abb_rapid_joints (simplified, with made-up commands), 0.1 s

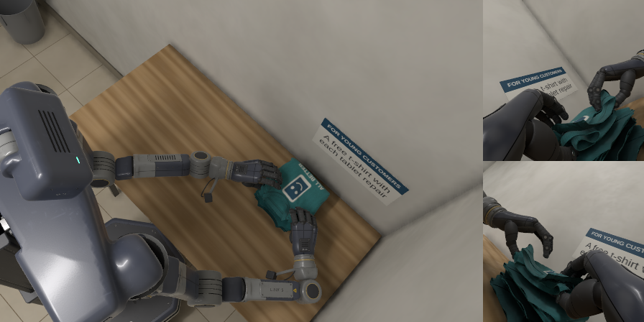R joints 41 32 -5 42 -86 92 74, 547 -285 876, 48 66 -57, 34 46 82, 3, tips 17 42 122, 22 60 126, 5 60 125, -13 56 122, -28 55 109. L joints -37 18 7 63 121 -21 -124, 545 -175 894, 55 -62 -56, -37 42 -83, 41, tips 15 -17 125, 21 -73 125, 4 -73 125, -13 -73 121, -28 -75 109. Torso joints 614. Base. Camera 96 -394 2163, 31 25 -92, 79 -61 10
T_ROB_R: MoveAbsJ [40.7,32.1,-4.6,41.5,-86.0,92.1,73.5], v10, fine, tool0;
T_ROB_R: g_MoveTo 2.6;
T_ROB_R: Set_thumb [16.7,42.2,122.2];
T_ROB_R: Set_index [22.3,60.0,125.5];
T_ROB_R: Set_middle [4.7,59.7,125.0];
T_ROB_R: Set_ring [-13.1,55.5,121.9];
T_ROB_R: Set_little [-27.7,55.5,109.4];
T_ROB_L: MoveAbsJ [-36.7,18.5,6.9,62.8,121.4,-21.2,-124.5], v10, fine, tool0;
T_ROB_L: g_MoveTo 40.9;
T_ROB_L: Set_thumb [15.2,-17.4,124.9];
T_ROB_L: Set_index [20.7,-73.2,125.4];
T_ROB_L: Set_middle [3.6,-73.4,125.5];
T_ROB_L: Set_ring [-12.6,-73.1,121.4];
T_ROB_L: Set_little [-27.9,-74.6,109.4];
Set_torso [614.0];
Set_base [0.0,0.0,0.0];

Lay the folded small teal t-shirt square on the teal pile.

T_ROB_R: MoveAbsJ [40.7,32.0,-4.6,41.6,-86.0,92.1,73.6], v10, fine, tool0;
T_ROB_R: g_MoveTo 0.0;
T_ROB_R: Set_thumb [18.5,65.3,111.0];
T_ROB_R: Set_index [20.3,42.2,118.5];
T_ROB_R: Set_middle [4.3,52.0,121.4];
T_ROB_R: Set_ring [-12.2,53.7,122.0];
T_ROB_R: Set_little [-27.6,55.8,109.4];
T_ROB_L: MoveAbsJ [-36.4,17.8,6.7,63.5,121.0,-21.4,-124.0], v30, fine, tool0;
T_ROB_L: g_MoveTo 40.3;
T_ROB_L: Set_thumb [15.1,-18.4,124.7];
T_ROB_L: Set_index [20.7,-74.6,125.4];
T_ROB_L: Set_middle [4.6,-73.7,125.5];
T_ROB_L: Set_ring [-12.6,-75.1,121.4];
T_ROB_L: Set_little [-27.9,-76.9,109.3];
